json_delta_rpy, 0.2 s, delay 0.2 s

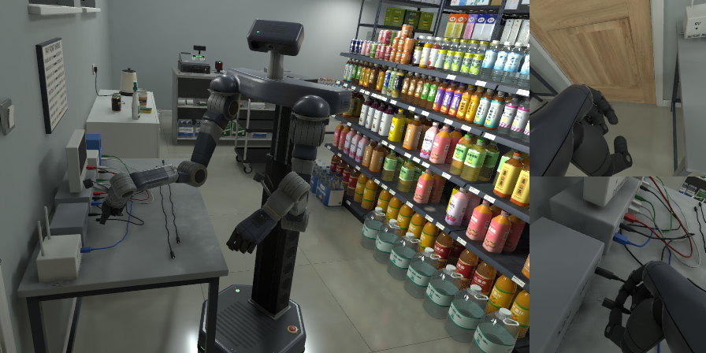R 565 -292 30, 29 -16 -94, -54 -84 -2, 0, tips 19 35 105, 19 56 107, 7 45 62, -10 43 56, -22 41 51. L 440 269 154, -1 -34 -94, -100 0 1, 9, tips 18 -30 106, 18 -64 108, 6 -44 74, -10 -40 66, -21 -40 59. Base. Camera 1132 901 752, -72 -59 -37, -66 74 10

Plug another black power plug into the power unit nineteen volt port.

{"right": {"position": {"x": 1.1, "y": -0.2, "z": 0.2}}}
